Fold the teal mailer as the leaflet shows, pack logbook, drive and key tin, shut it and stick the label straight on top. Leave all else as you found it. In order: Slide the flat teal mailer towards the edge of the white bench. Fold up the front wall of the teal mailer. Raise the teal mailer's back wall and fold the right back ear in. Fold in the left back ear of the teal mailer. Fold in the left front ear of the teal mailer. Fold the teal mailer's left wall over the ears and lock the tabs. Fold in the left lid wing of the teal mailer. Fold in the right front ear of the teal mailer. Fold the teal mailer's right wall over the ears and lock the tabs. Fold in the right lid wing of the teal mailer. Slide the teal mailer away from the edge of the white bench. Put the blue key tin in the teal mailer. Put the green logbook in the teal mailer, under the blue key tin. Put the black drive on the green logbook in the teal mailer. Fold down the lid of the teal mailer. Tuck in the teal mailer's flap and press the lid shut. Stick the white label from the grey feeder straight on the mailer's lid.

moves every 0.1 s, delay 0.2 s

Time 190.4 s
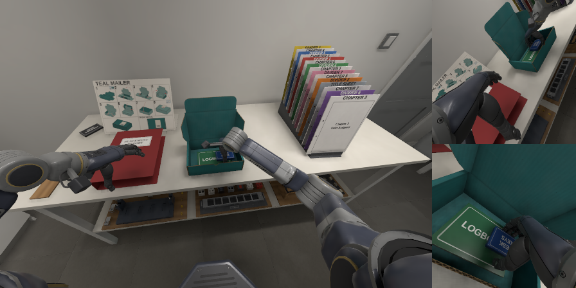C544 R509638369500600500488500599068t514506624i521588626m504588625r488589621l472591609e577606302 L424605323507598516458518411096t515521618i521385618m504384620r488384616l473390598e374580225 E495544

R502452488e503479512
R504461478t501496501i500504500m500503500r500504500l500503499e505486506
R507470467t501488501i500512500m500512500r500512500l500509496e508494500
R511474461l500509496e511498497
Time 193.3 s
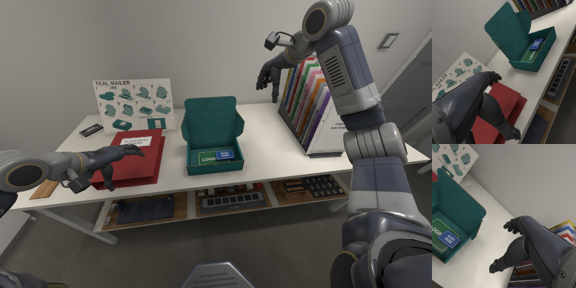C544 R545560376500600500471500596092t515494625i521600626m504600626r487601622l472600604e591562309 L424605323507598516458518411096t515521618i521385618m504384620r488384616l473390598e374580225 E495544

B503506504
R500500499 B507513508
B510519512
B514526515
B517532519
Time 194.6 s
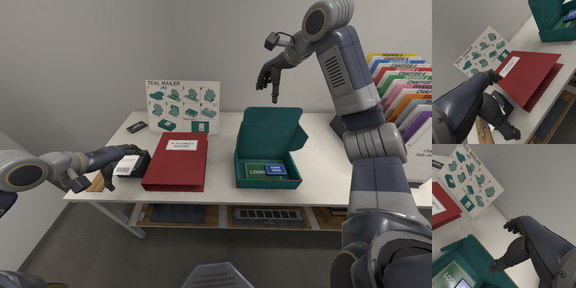C544 R545560376500600500471500596092t515494625i521600626m504600626r487601622l472600604e586562312 L424605323507598516458518411096t515521618i521385618m504384620r488384616l473390598e370580225 E495544

B532563538
B532563538
B531563538
B531561537
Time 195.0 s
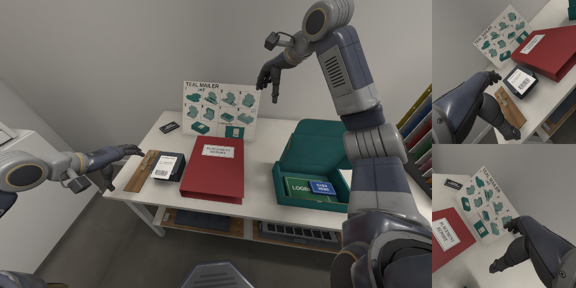C544 R545560376500600500471500596092t515494625i521600626m504600626r487601622l472600604e586562312 L424605323507598516458518411096t515521618i521385618m504384620r488384616l473390598e370580225 E495544

B530559536
B529556535
B527553533
B525549530
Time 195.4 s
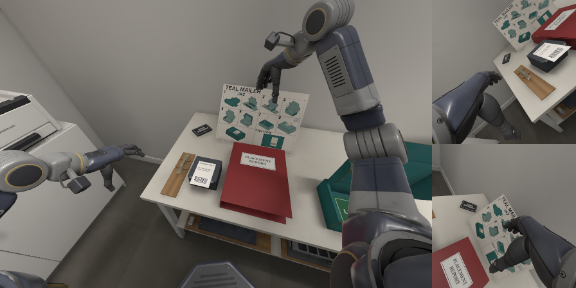C544 R546560376500600500471500596092t515494625i521600626m504600626r487601622l472600604e587562312 L424605323508598516458518411096t515521618i521385618m504384620r488384616l473390598e371580225 E495544

B523544527
B520539524
B517534520
B515528517
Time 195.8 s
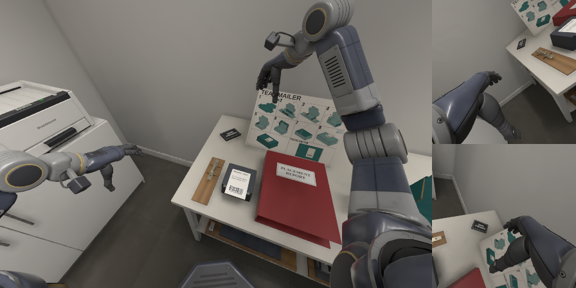C544 R546560376500600500471500596092t515494625i521600626m504600626r487601622l472600604e589562311 L425605323508598516458518411096t515521618i521385618m504384620r488384616l473390598e373580225 E495544

B512521513
B508515509
B504508505
hold
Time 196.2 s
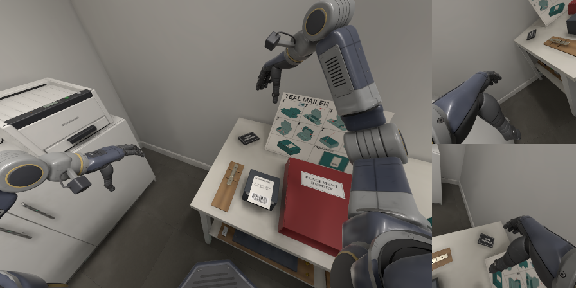C544 R546560376500600500471500596092t515494625i521600626m504600626r487601622l472600604e592562309 L425605323508598516458518411096t515521618i521385618m504384620r488384616l473390598e374580225 E495544

hold
hold
hold
hold
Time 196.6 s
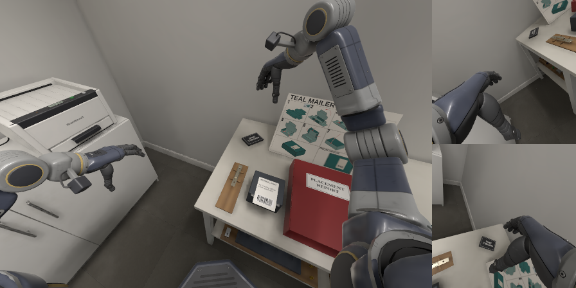C544 R546560376500600500472500596092t515494625i521600626m504600626r487601622l472600604e591562309 L424605323507598516458518411096t515521618i521385618m504384620r488384616l473390598e374580226 E495544

hold
hold
hold
R503519508500498499500
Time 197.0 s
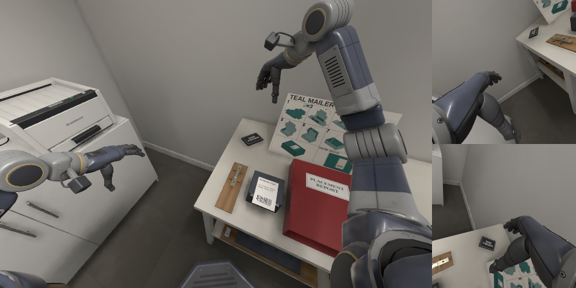C544 R545560376500600500471500596092t515494625i521600626m504600626r487601622l472600604e592562309 L424605323507598516458518411096t515521618i521385618m504384620r488384616l473390598e374580225 E495544

R504539517501497498500
R505548521501497498500
R505546521501496498500
R505546520501496498500e499523497
